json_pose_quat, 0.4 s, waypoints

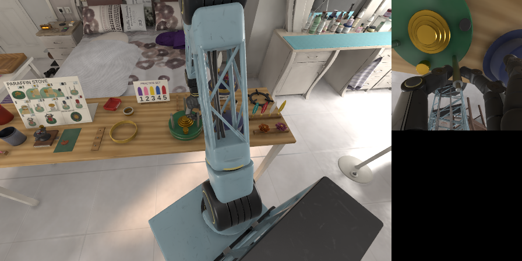R 535 -226 150, -1 -7 -100, -31 -95 7, 9, tips 0 -18 175, 30 96 176, 0 14 177, -30 94 176. Base. Camera 2 160 871, 50 -35 -79, -57 -82 0
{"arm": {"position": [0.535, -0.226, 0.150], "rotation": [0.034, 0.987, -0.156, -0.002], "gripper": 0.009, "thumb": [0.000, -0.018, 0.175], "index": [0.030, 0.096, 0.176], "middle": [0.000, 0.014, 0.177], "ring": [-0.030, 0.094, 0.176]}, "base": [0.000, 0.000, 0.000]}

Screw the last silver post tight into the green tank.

{"arm": {"position": [0.535, -0.226, 0.149], "rotation": [0.033, 0.831, -0.554, -0.017], "gripper": 0.000, "thumb": [0.000, 0.001, 0.167], "middle": [0.000, -0.015, 0.162]}}
